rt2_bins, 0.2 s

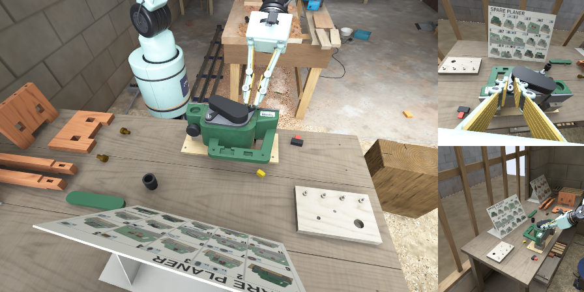R 537 -500 186, -13 -78 -61, -99 17 0, 16. Camera 535 -1018 582, -13 62 -77, 99 16 -4

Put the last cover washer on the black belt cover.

0 128 128 128 128 128 128 234
